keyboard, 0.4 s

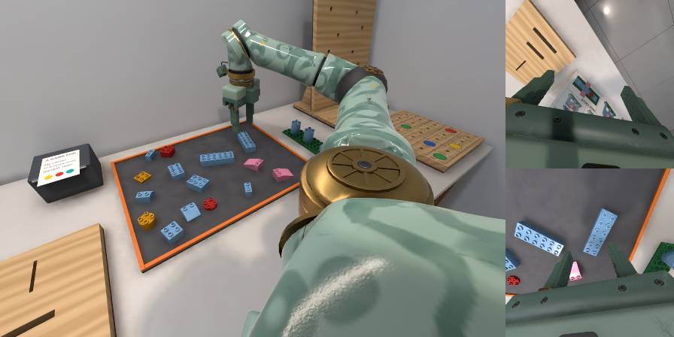R -29 297 569, 0 100 2, 55 -1 83, 58. L -346 152 -94, -1 100 0, -29 0 -96, 110. Base. Head -73 39. Camera 388, 0 64 77, 100 0 0

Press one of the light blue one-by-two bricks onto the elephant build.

R> a90 f7 s18 q9
